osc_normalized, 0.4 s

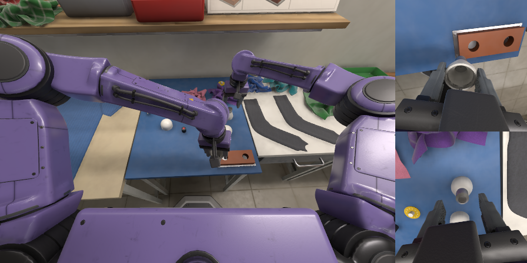R 581 -164 90, 0 0 -100, 1 -100 0, 60. L 316 -72 109, -5 -18 -98, -21 -96 19, 52. Base. Head 0 57. Camera 120 0 566, 54 0 -84, 0 -100 0

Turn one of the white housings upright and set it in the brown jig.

[0.000, 0.000, 0.000, 0.000, 0.000, 0.000, -0.28, 0.075, -0.184, 0.050, 0.195, -0.014, 0.221, -0.03, 0.000, 0.000, 0.000, 0.000, 0.000]
